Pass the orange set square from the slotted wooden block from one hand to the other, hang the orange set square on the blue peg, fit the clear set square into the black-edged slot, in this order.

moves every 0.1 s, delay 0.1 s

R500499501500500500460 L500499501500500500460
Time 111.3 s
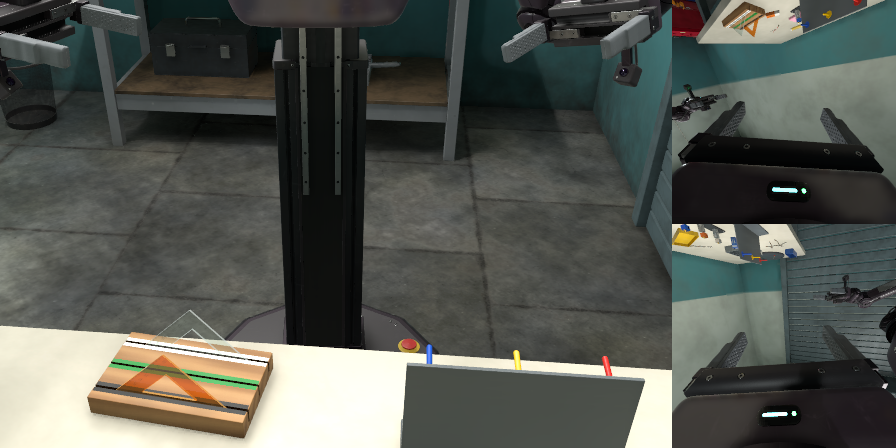C532 R442566438592507461539503592110e384583539 L560569438429512430565472429110e593591554

R500500499502500499460 L498500498502499501460
R500502496505500496460 L495500493504497502460
R500503493508499494500 L491500487507495503500
R500504490511498492460 L487501482511492504500
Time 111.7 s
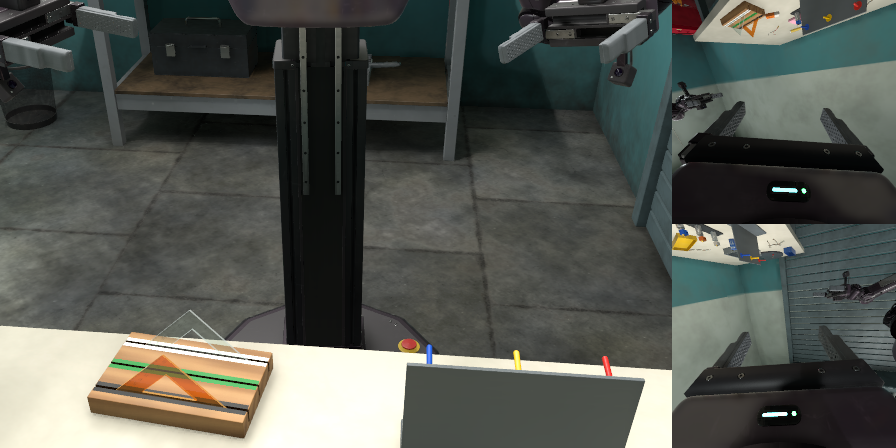C532 R442567437592505462538496592091e384583538 L558569436431514429567476430109e593591553

R500505488514498491460 L485501479513490505460
R500506488515498491460 L484501478514490505460
R501506488516498491471 L485502478514489506460
R501506488516497492500 L485502479514489506466
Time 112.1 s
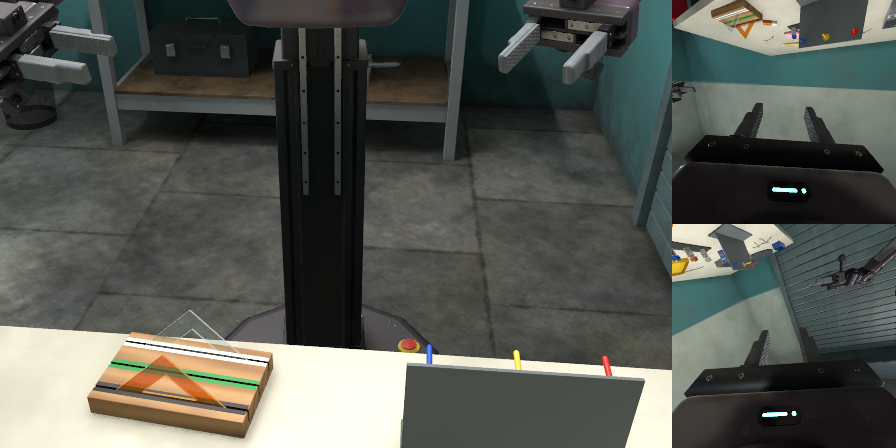C532 R442570431594500466532468589027e382583530 L551571425442525423579498439045e601591541

R501506488517496492500 L484502479515490506500
R501506488517497493500 L484503480515490506500
R501506488517497493500 L484504480514489506500
R500506488517496494500 L485503481514489506500
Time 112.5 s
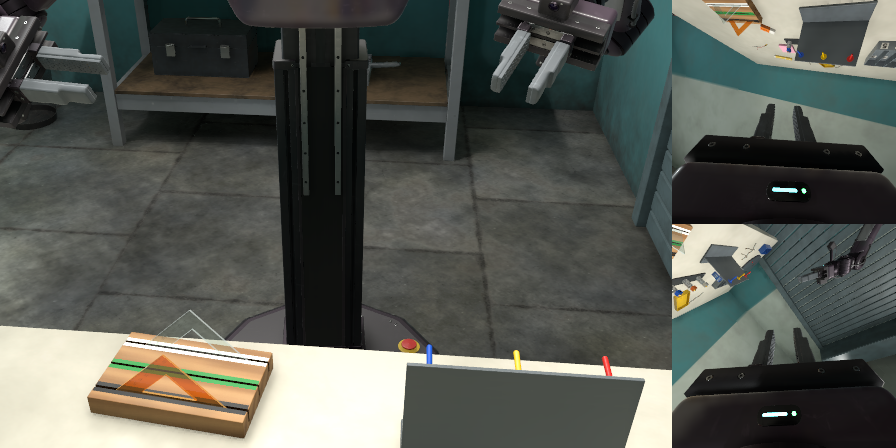C532 R442573425596497471522443579026e380582522 L543572415451537421587518454026e612585523

R500507489517495495500 L486503482515490506500e517475447
R501507489517496495500 L487504483515490505500e506483445
R501507489517496496500 L487505484514489505500e492494445
R501507490517495497500 L486504485514490506500e485496445
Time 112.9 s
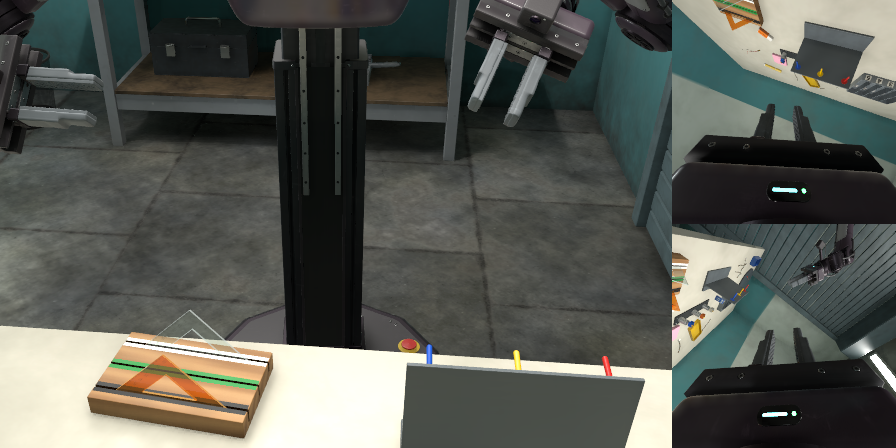C532 R442576419597497478512423562026e379580513 L537574406460551424591534475026e614577500

R501507490517496498500 L485504485514490506500e486487447
R502507490518496498500 L485504485515490506500e487479451
R502507490518495499500 L485503486515490506500e486477456
R502508490518495500500e498486475 L486504487514490506500e485477461
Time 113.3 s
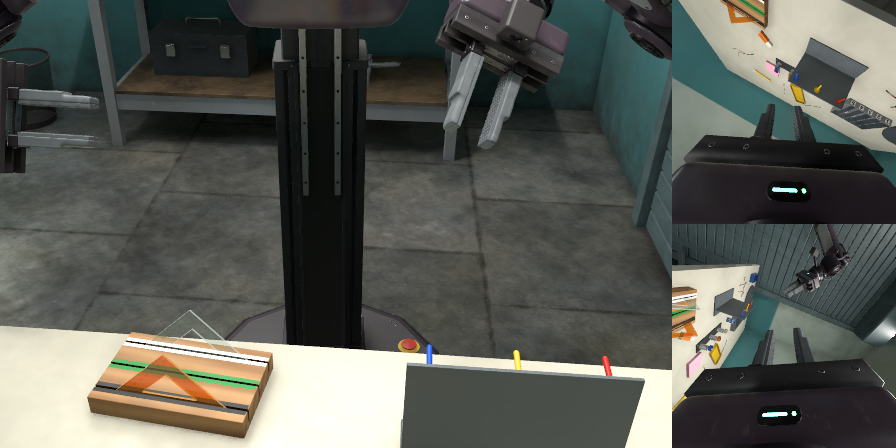C532 R443579415599499483506410542026e378578506 L531576400465562430590544495026e610572483

R502508490518496501500e497484477 L487505487514489506500e484477466
R501508491518497501500e498483477 L487505488515489506500e485475468
R502508491518497502500e499481477 L487504489515490506500e486473472
R502509491518497503500e500481476 L487505489514490506500e486473476
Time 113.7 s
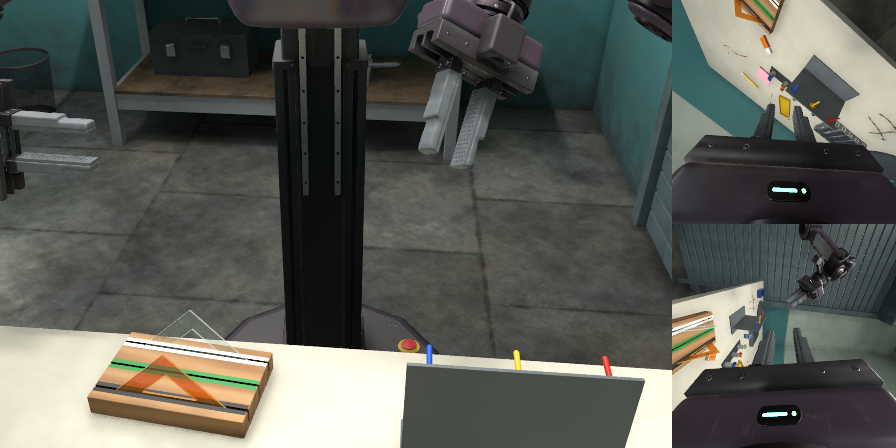C532 R443583410599503490505401516026e377572496 L525579394470574440584550520026e604562468

R502508491518497504500e502482475 L487506489514490506500e485475479
R503509491518498505500e503482475 L487506490515490506500e483477480
R503509491518498505500e506482476 L487505491515490506500e482478483
R503509492518499506500e506482477 L487505492514489506500e482478484
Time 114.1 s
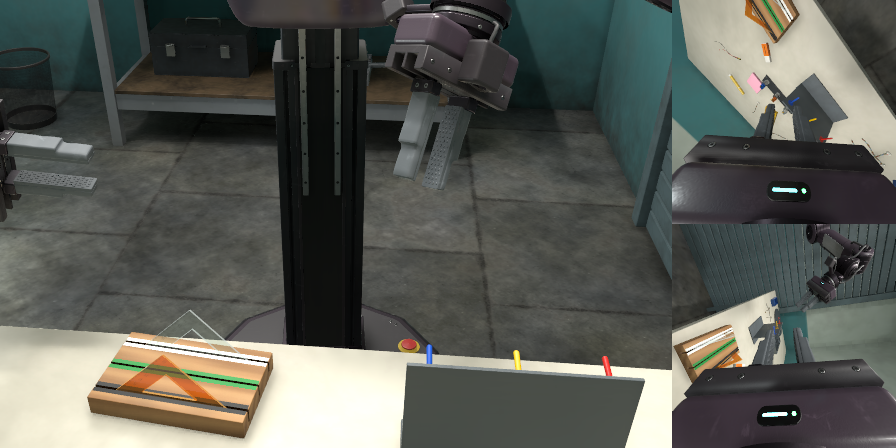C532 R444588404599512497512402485026e378562484 L518582388471584455573550547026e595548457

R503509492517500507500e506483478 L488506492514489506500e482479485
R503509493517500507500e509484478 L488506493514490506500e481480487
R503510493517501508500e509485478 L488506493514490506500e480481488
R503510492517501509500e511483479 L488506493514490506500e479482489
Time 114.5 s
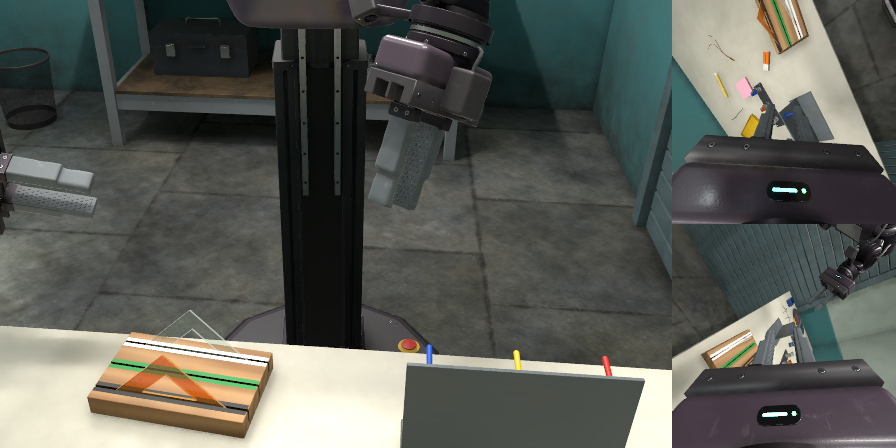C532 R444592401598521501520410462026e380556478 L513585384470590468561544565026e590541453

R503510492516502509500e512485480 L488506494514490506500e478483490
R503509493516503510500e513487482 L489506494514490507500e476485490
R503510494516504510500e512489483 L489506495515489507500e475486491
R503510493515505510500e511490485 L489507496515489506500e473488492
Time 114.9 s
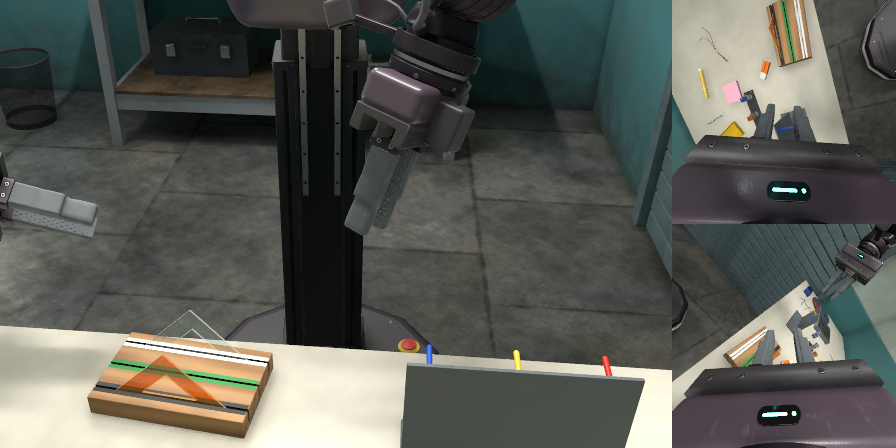C532 R445598396593536505531428438026e385549469 L506589380464592485543531585026e578532448

R503510493514506511500e511491486 L489507496514490506500e471490493
R503509494514506511500e513493486 L488507496514490506500e469492492
R503510494513507511500e512495487 L489507497514490506500e467494494
R503510494513508511500e510494490 L489507497514489506500e465497495
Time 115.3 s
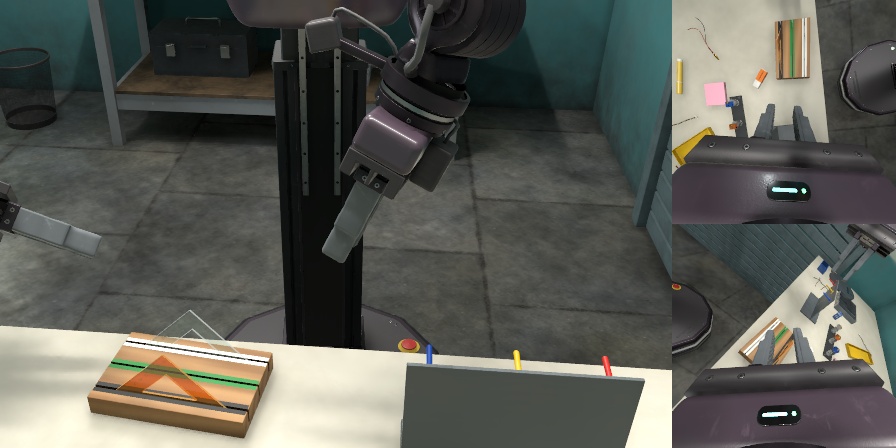C532 R446602393588548506534446423026e388546465 L502592378458591498529516594026e570529445

R503510494512509511500 L491505498512490505500e467500496
R503509495511510511500 L494504499509493504500e472500498
R503509495511510511500 L497503501506496503500e481500498
R503510495511511512500
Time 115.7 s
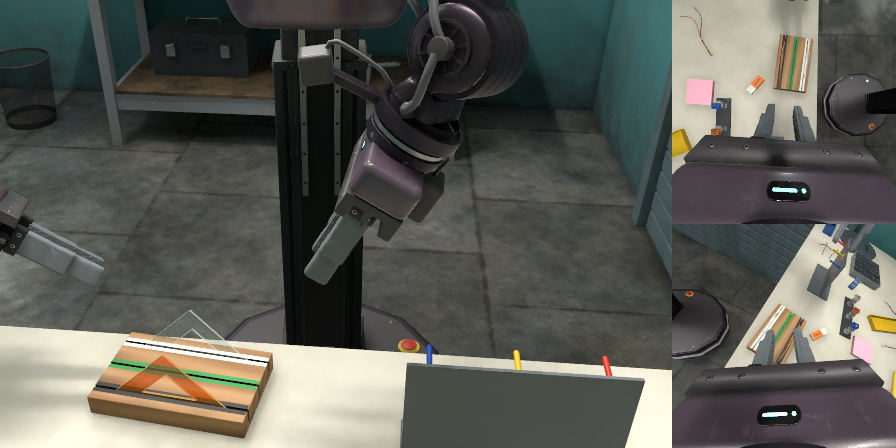C532 R446607389579561504529467410026e390545463 L498594376451587507516501599026e558528444

R503509494510512512500
R502510496509512511500
R502509496508513510500
R502508495507514510500
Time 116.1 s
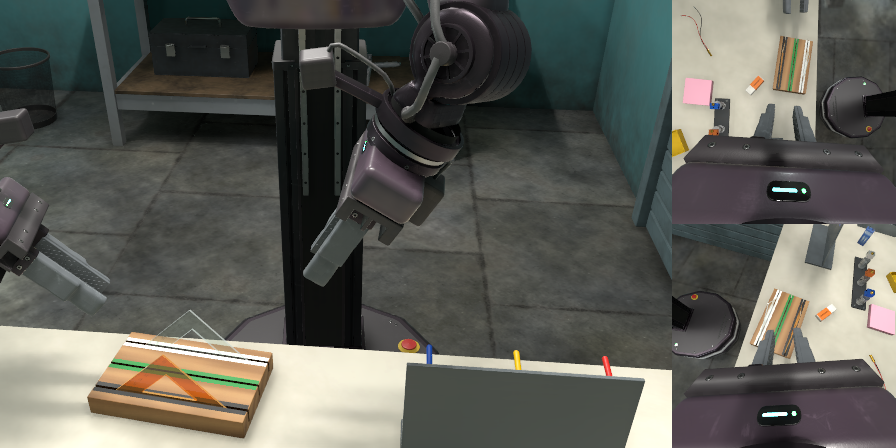C532 R447612386567574500514487402026e392545461 L498594376451587508515500599026e557527444

R501509495507514511500
R502509496506514511500
R502508496505514509500
R502507497504514508500 L501499503
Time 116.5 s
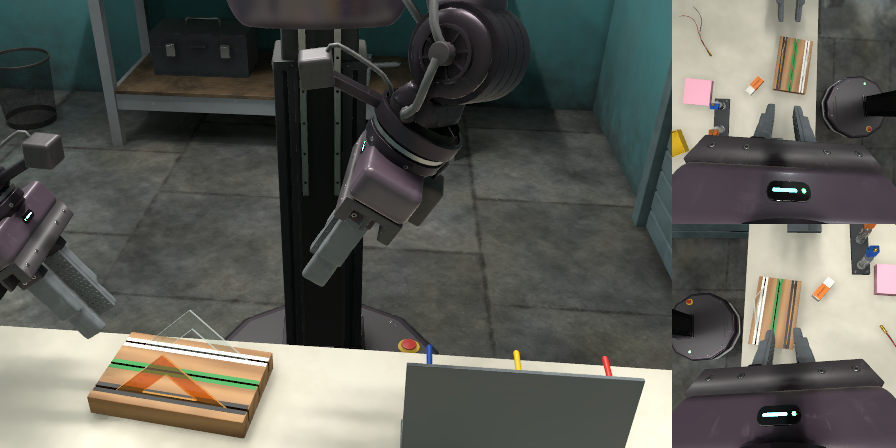C532 R447615384555583495496497400026e393546460 L497594376451587508515500599026e557527444

R501506498503512507500
R501504498502509506500
R501502499501506504500
hold
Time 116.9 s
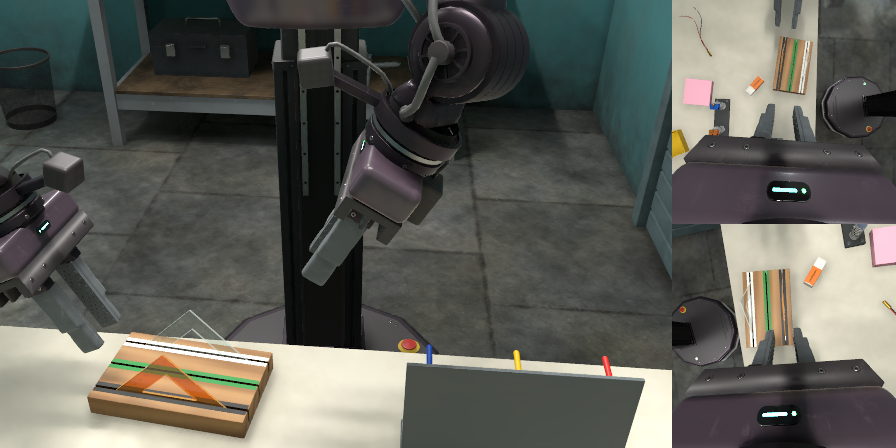C532 R447618382545589490479500402026e394547460 L497594376451587508515500599026e557527444

R501499501500501500500
hold
hold
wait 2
R502498503 L502500505
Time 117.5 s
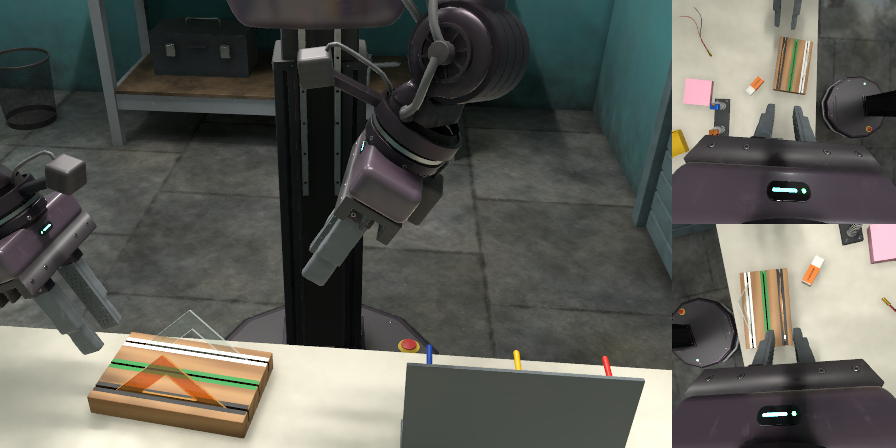C532 R447618382545589490478500402026e394547460 L497594376451587508515500599026e557527444

L503500506
hold
R502499502
hold
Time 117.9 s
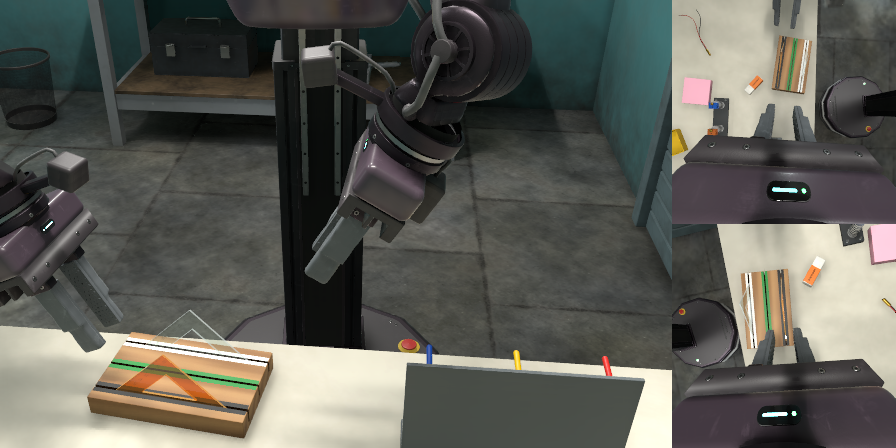C532 R448618382545589490478500402026e393547460 L498594377451587508515500599026e559527444

hold
R503505501
R507511500
R511518499
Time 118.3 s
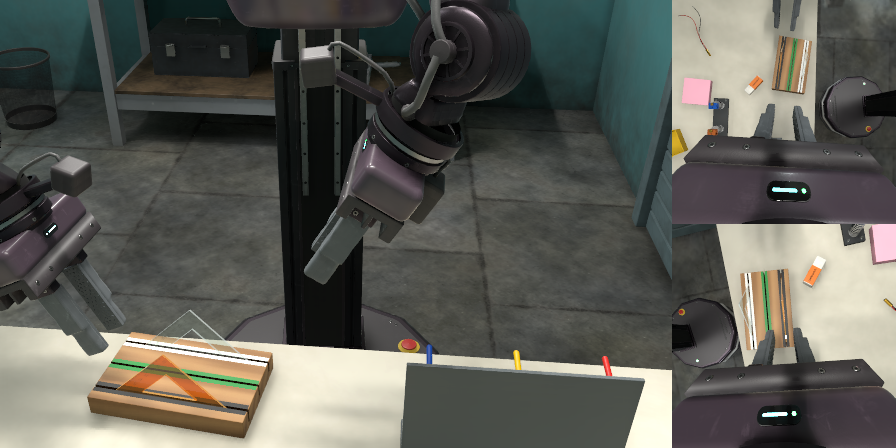C532 R448620382545588490478500402026e394547460 L498594377451587508515500599026e559527444

R512521499
R512520499
R510517499
R508513499
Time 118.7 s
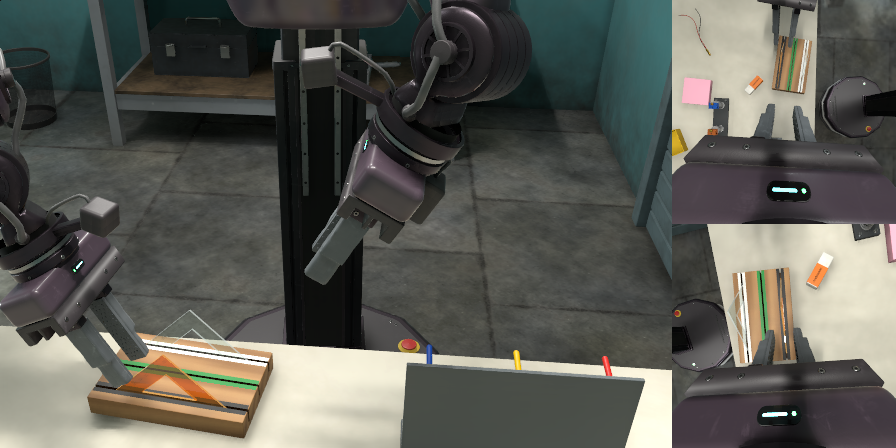C532 R453629381545589490478500402026e397551458 L498594377451587508515500599026e559527444

R506510500
R504505501
hold
R501499502
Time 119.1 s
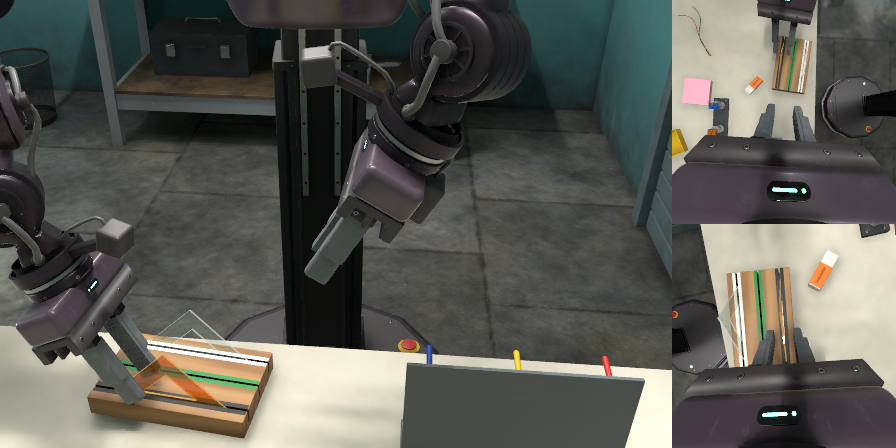C532 R455633380545589490478500402026e400554457 L498594377451587508515500599026e559527444

R501499502500500501474
hold
hold
hold
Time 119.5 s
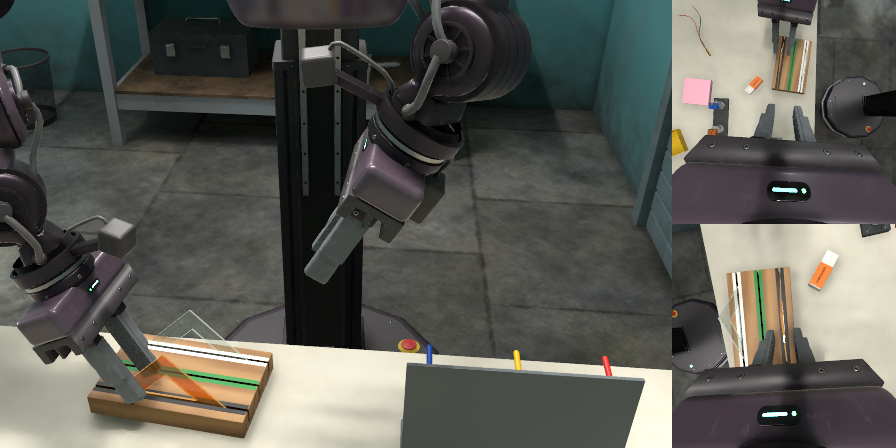C532 R455633380545589490478500402025e400554457 L498594377451587508515500599026e559527444

hold
hold
hold
hold
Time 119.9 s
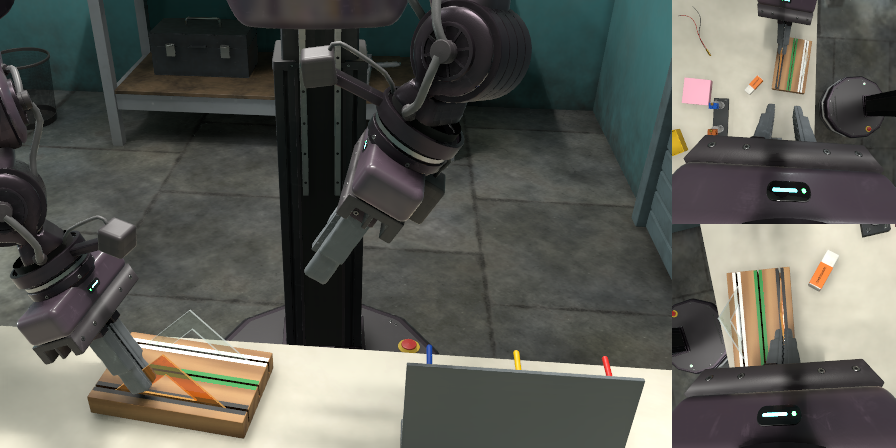C532 R455633380545589490478500402001e400554457 L498594377451587508515500599026e559527444

R501494501
R501489501
R500484501
R500480502
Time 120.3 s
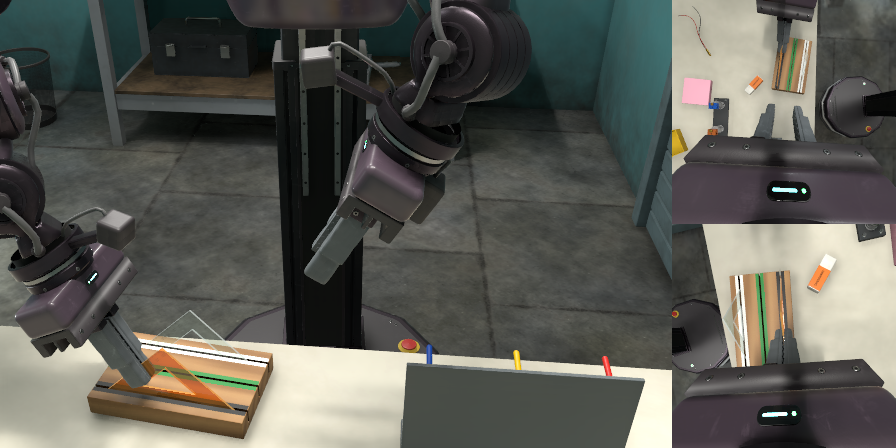C532 R455630380545589490478500402001e400553457 L498594377451587508515500599026e559527444

R501472502
R503465501
R509461502500499500500e503481496
R517461501
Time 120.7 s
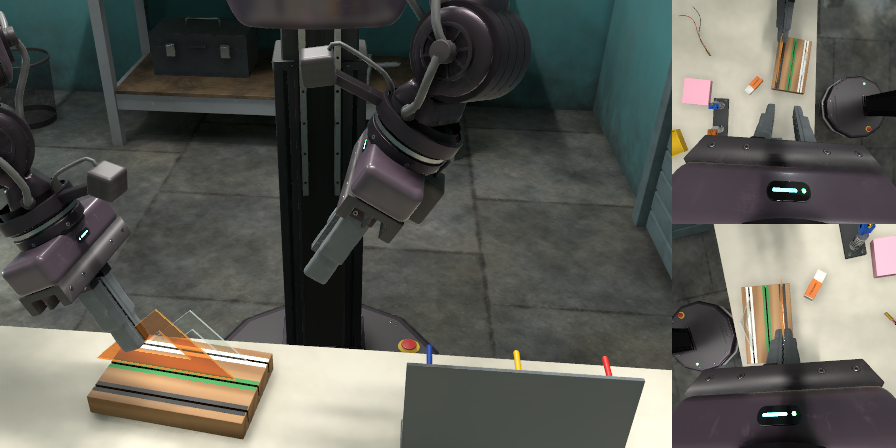C532 R456615380545589490478500402001e398546457 L498594377451587508515500599026e559527444

R530473500500498500500
R542487500500496500500
R545496499501496500500
R540498499500497500500
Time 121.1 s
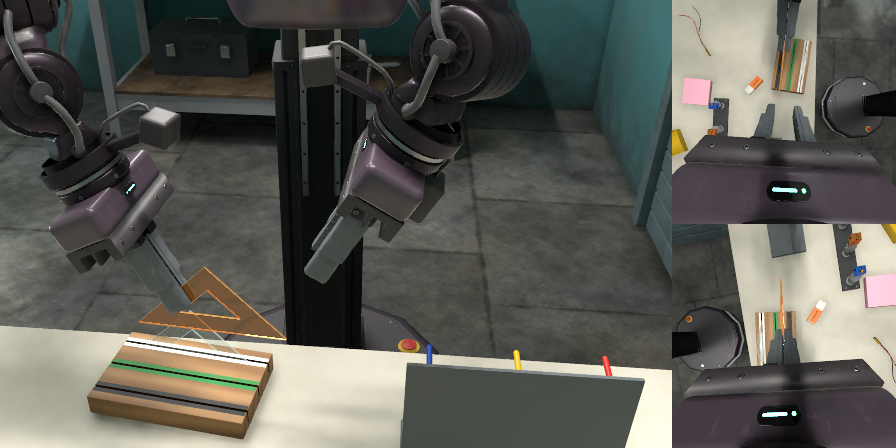C532 R470607380545589492482500402001e403543453 L498594377451587508515500599026e559527444

R529499501
R517499502500499500500
R507499502500499500500 L500499504
R502499501
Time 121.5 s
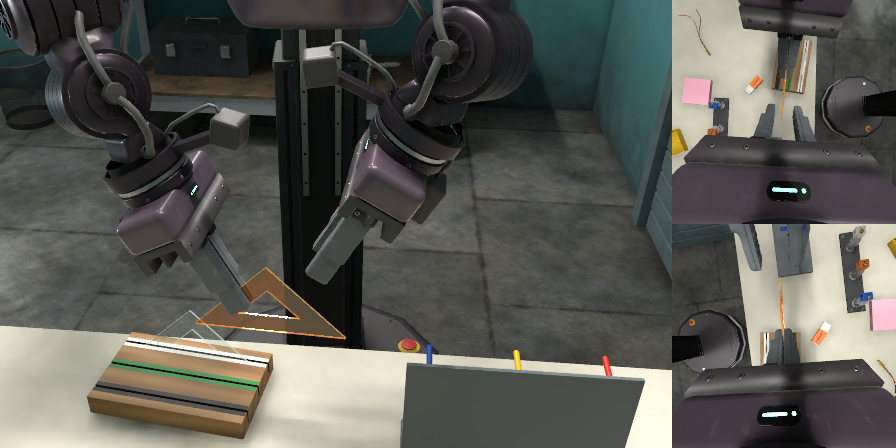C532 R481607379545589493485500401001e412543449 L498594377451587508515500599026e559527444

hold
hold
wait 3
R499499502
hold
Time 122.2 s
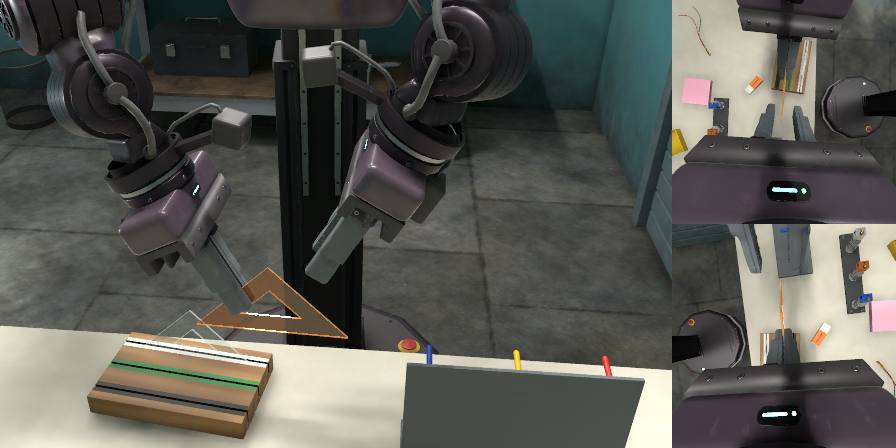C532 R481607379545589493485500401001e412543449 L498594377451587508515500599026e559527444

hold
hold
L498503503
L495508504
L492513504500500499500
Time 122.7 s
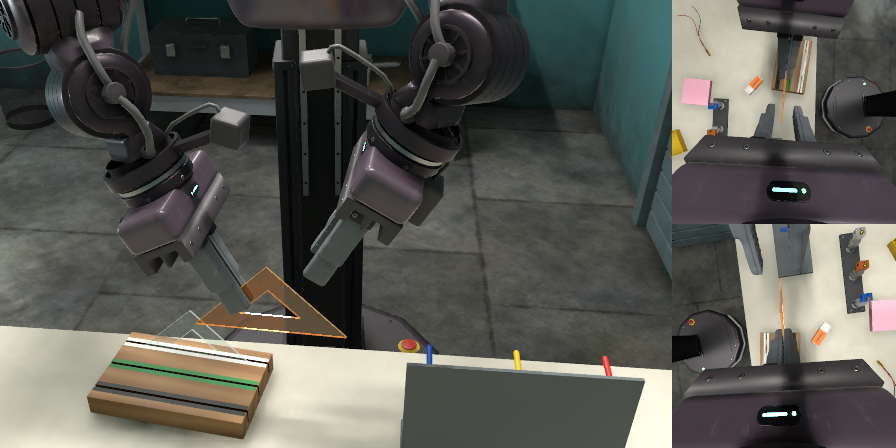C532 R481607379545589493485500401001e412543449 L497596377451587508515500599026e558528444

L490516504
L491516505
L493514504
L494511504
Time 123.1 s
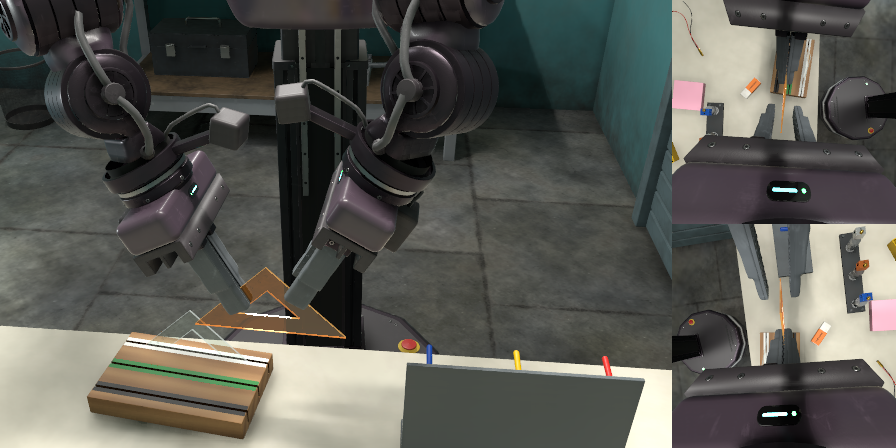C532 R480607379545589493485500401001e412543449 L493602378452587508515500599026e556531443

L496508504
L499503503
hold
L501500503500500500474
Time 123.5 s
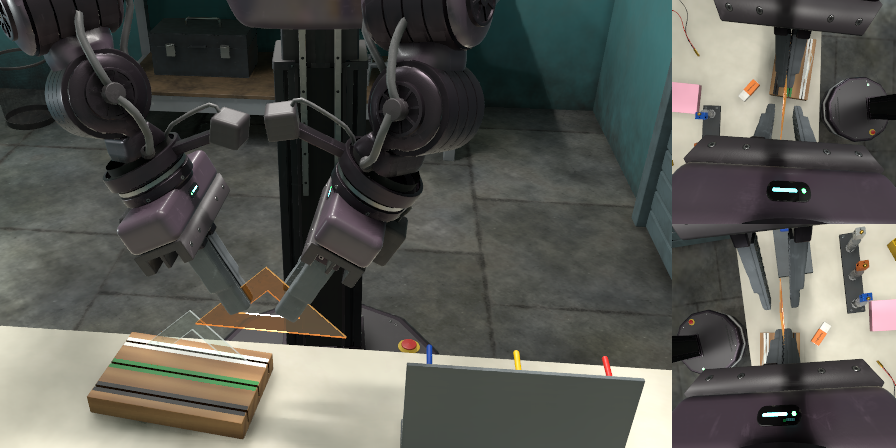C532 R481607379545589493485500401001e412543449 L491605378452587508515500599026e555533443

hold
hold
hold
L501499503
hold
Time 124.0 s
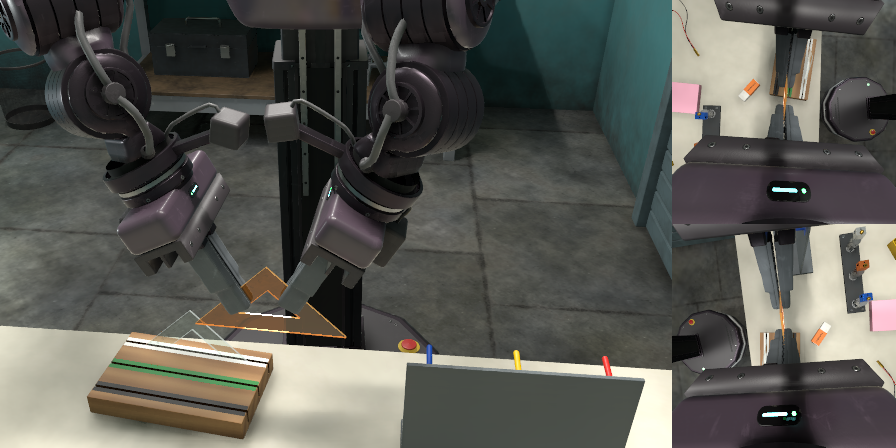C532 R481607379545589493485500401001e412543449 L491605378452587508515500599001e554533443

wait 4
L500499503
hold
hold
R501500502500500500525
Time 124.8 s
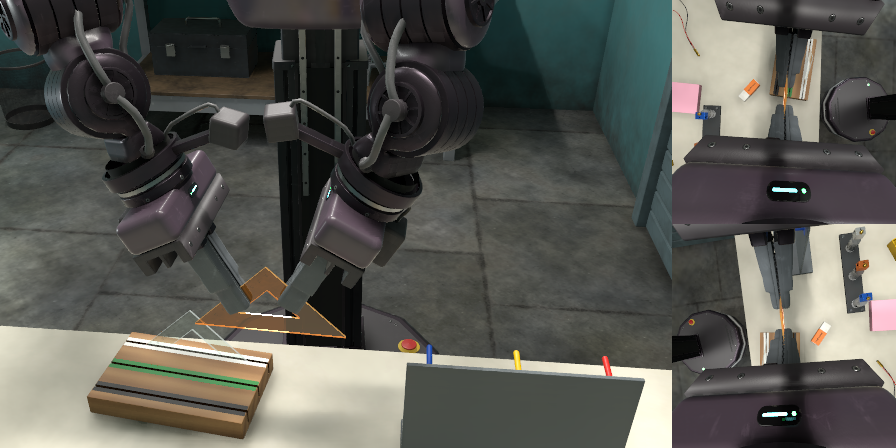C532 R480607379545589493485500401001e412543449 L491605378452587508515500599001e554533443

hold
hold
hold
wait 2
R500498501
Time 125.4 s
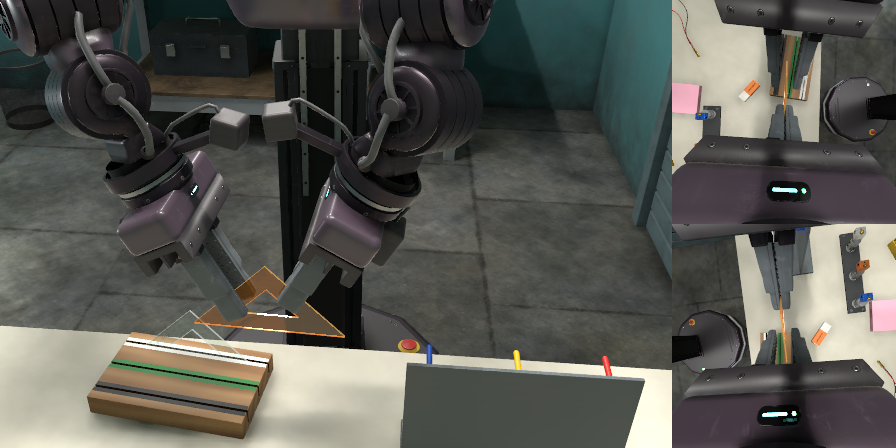C532 R481607379545589493485500401026e412543449 L491605378452587508515500599001e554533443

R498493502
R493487504e497490500
R484480508e487480505
R475479514500501501500e478479510 L502499503
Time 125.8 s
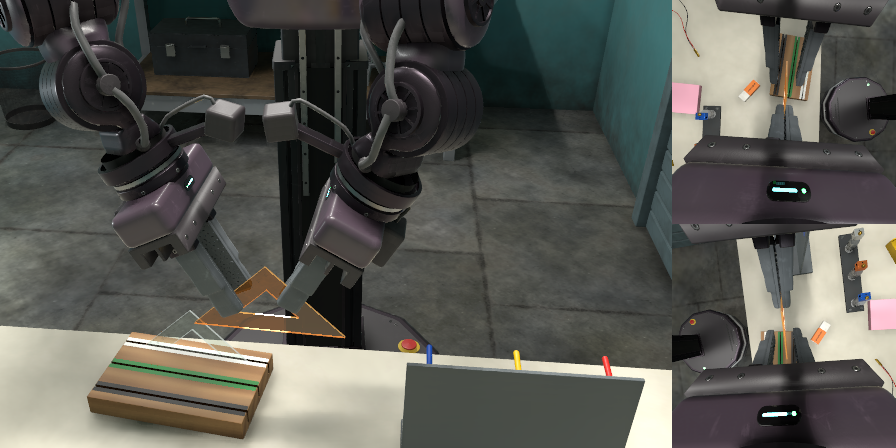C532 R478604380545589493485500401026e408538450 L491605378452587508515500599001e554533443

R466491524500503501500e466491519 L507500503
R461507531500503501500 L515501503500499500500
R461517533500503501500 L527503502
R465522530500503501500 L538505502500499501500
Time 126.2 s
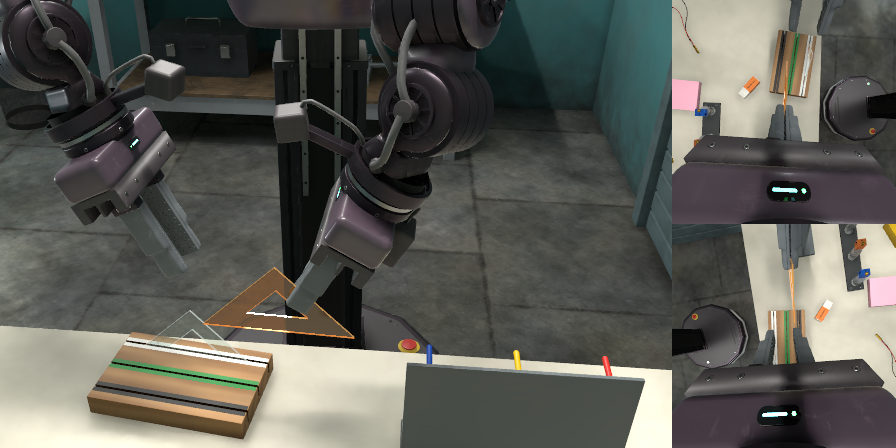C532 R463602390544590491481499402026e391538462 L495606378452587507515500599001e559534443

R475530522 L547507501500498501500
R486534514501501500500 L552507500500498500500
R494528507 L549506500500498500500
R498518503 L542505501
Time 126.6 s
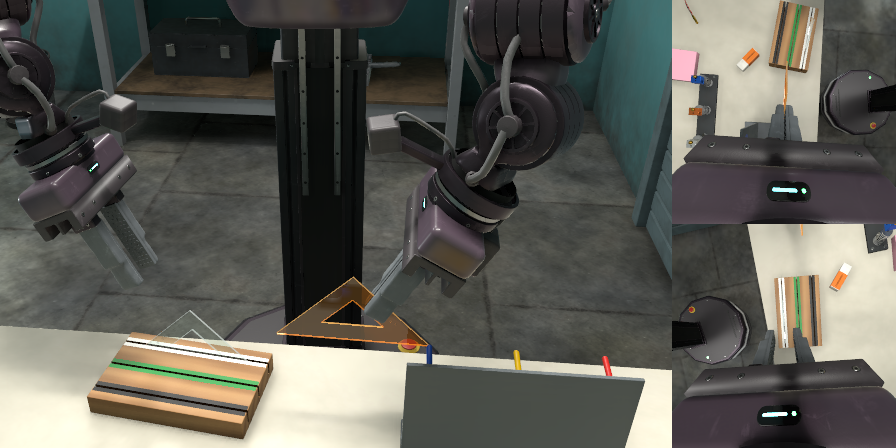C532 R453616398543590490478500402026e384544469 L516609377451587506512500599001e573535446

R500508501 L530504502500499500500
R500502501 L519502502
L508500502
L503499502
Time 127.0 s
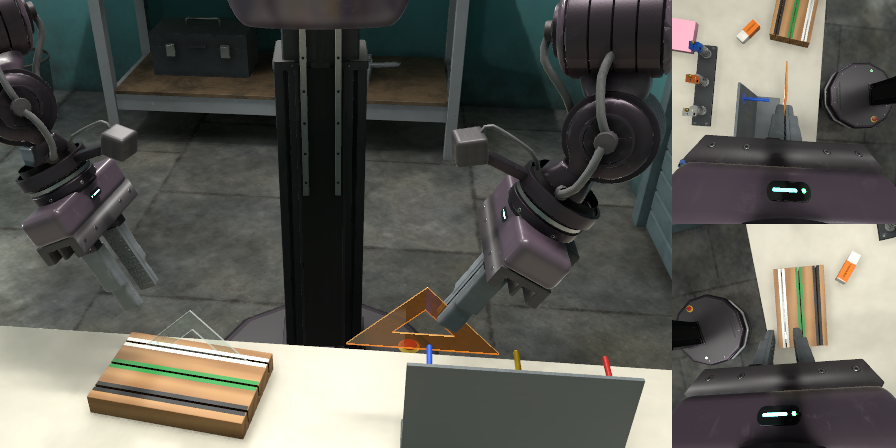C532 R452619398543590490478500402026e384545469 L527610377451587505511500599001e578535447

hold
hold
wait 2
R501499501 L500500502
hold
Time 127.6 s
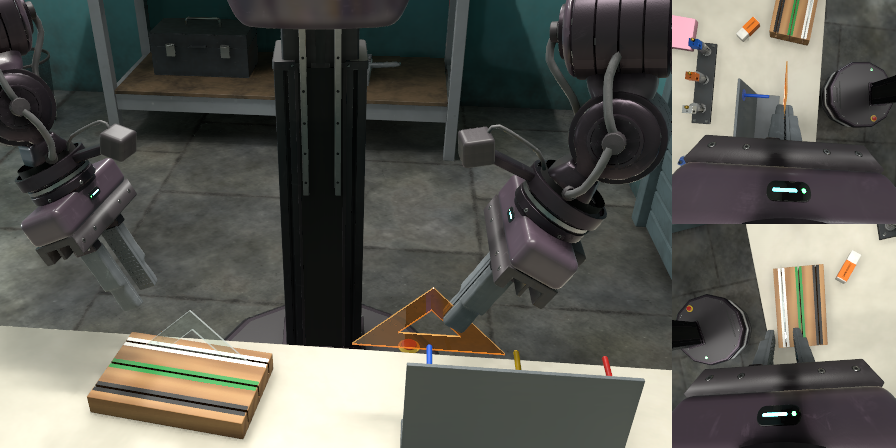C532 R452619399543590490478500402026e384545469 L528610377451587505511500599001e577535447

R501499501 L500499502
L500499502
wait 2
L500500500
L499501496
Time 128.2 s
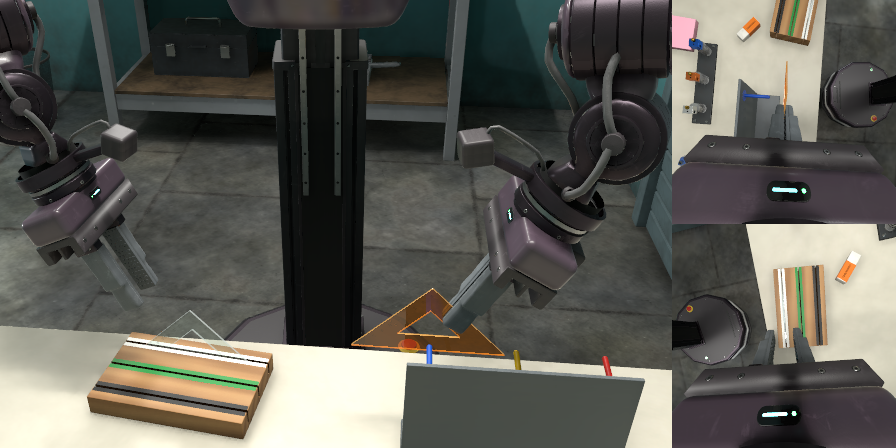C532 R453619398543590490478500402026e384545469 L527610377451587505511500599001e577535447

L499502492
L499503488500499500500
L498503486
L498502487
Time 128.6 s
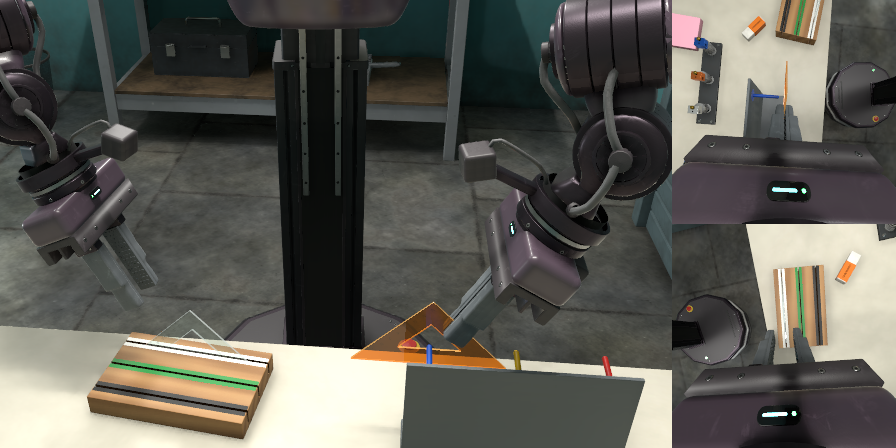C532 R453619398543590490478500402026e384545469 L527612371451587505510500599001e563537444

L499502491
L500505497
L501506501
L501505502
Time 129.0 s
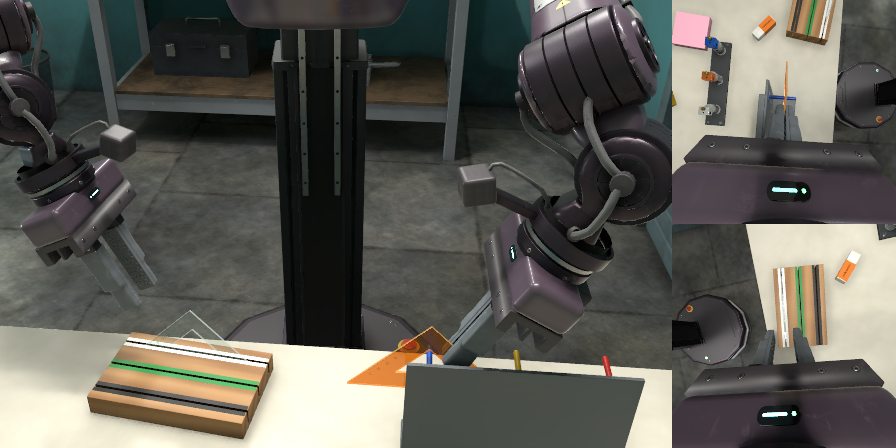C532 R452619398543590490478500402026e384545469 L526614367451587506510500599001e556539443

L501503503
hold
L501499504500500500500
hold
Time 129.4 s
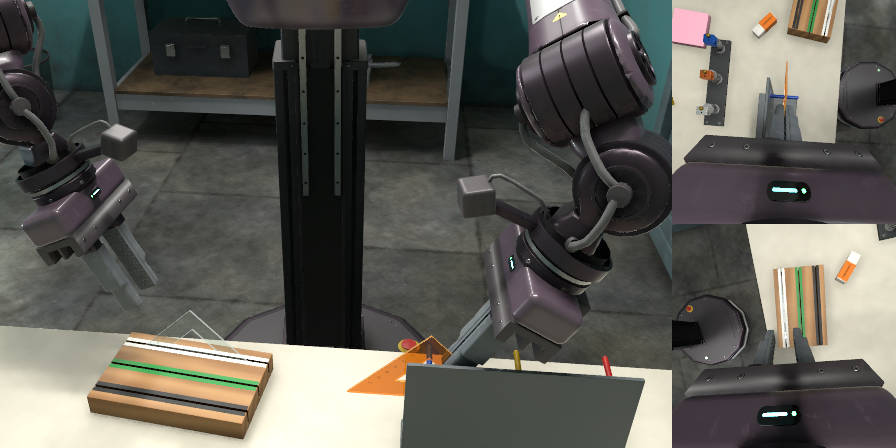C532 R452619398543590490478500402026e384545469 L526615366451587505510500599001e556540443

hold
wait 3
L501499504
hold
L501499504
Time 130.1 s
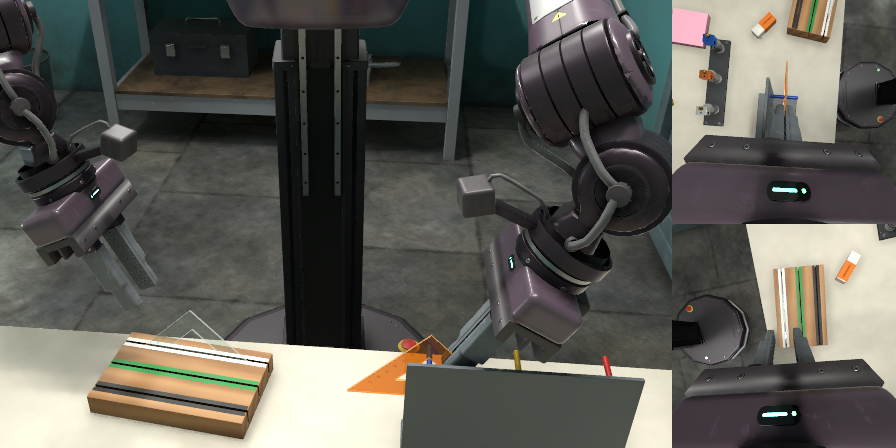C532 R452619398543590490478500402026e384545469 L526615367451587505510500599001e556540443

hold
L501499504
L501499504500500500512
hold
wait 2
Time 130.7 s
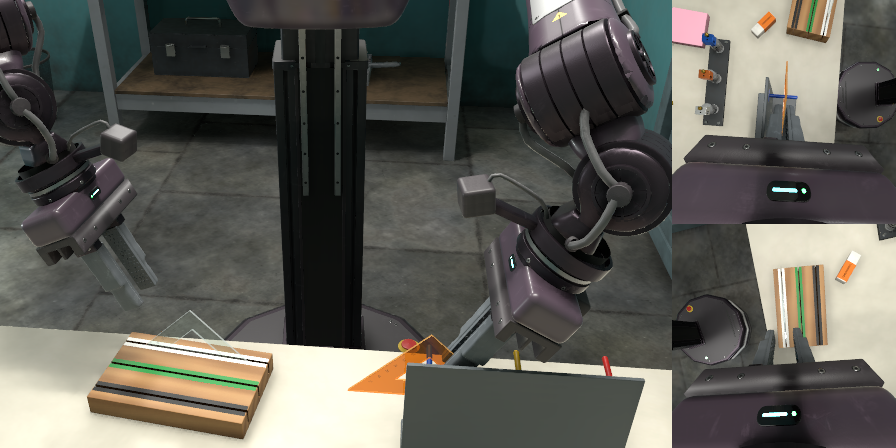C532 R452619398543590490478500402026e384545469 L526615367451587506510499599012e556540443

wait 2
L502497503
L504493503
L507488503
L510483503
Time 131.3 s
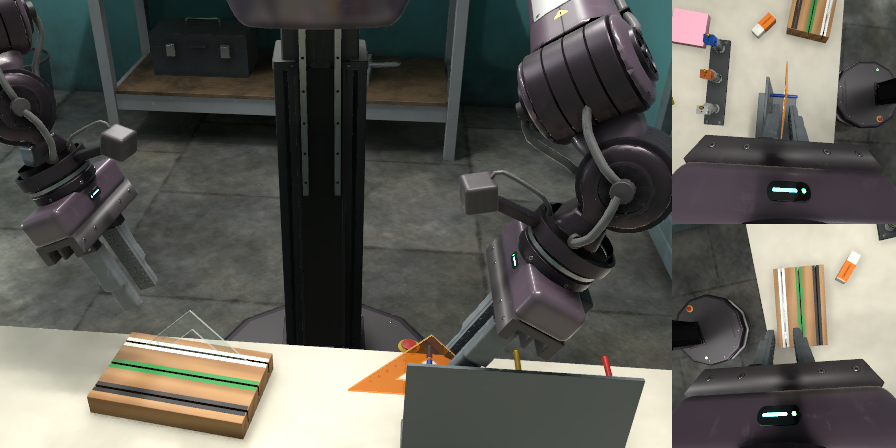C532 R452619398543590490478500402026e384545469 L527613367451587506510499599013e557538443

L513477505
L516473509
L518471512
L518473514e525479505
